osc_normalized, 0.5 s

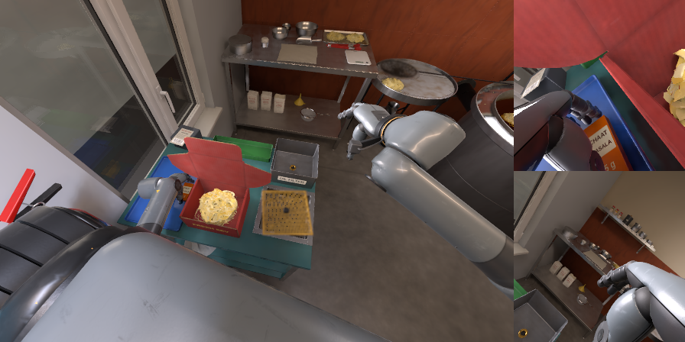R 559 -62 433, 31 12 -94, 88 34 33, 96, tips 17 -13 122, 29 106 123, 6 107 125, -18 107 121. L 396 496 24, 0 0 -100, -98 -19 0, 96, tips 17 11 122, 29 -103 125, 6 -105 125, -18 -105 121. Base. Head 22 55. Camera 118 28 797, 53 21 -82, 37 -93 0

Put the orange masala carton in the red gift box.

[0.000, 0.000, 0.000, 0.000, 0.000, 0.000, -1.00, 0.000, 0.000, 0.000, 0.000, 0.000, 0.000, 0.000, 0.000, 0.000, 0.000, 0.000, 0.000, 0.000, 0.000, 0.000, 0.000, 0.000, 0.000, -0.63, 0.000, -0.064, 0.010, -0.011, 0.084, 0.008, 0.000, 0.077, 0.000, 0.008, 0.077, 0.000, 0.000, 0.000, 0.000, 0.000, 0.000]
